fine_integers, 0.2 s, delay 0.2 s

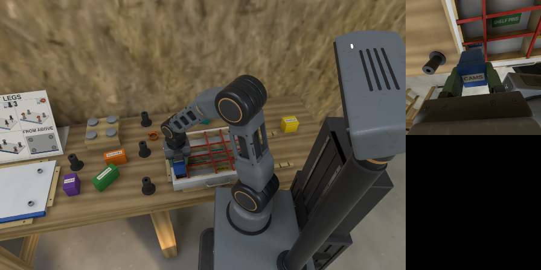R 330 -190 133, 1 1 -100, -96 -28 -1, 46. Base. Camera 192 444 957, 4 -69 -73, -100 -5 -1
32962,-18994,13333,-25083,18777,-2,4647,0,0,0

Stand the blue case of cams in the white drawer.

32426,-19297,11726,-24888,19144,-92,3787,4,-2,-1
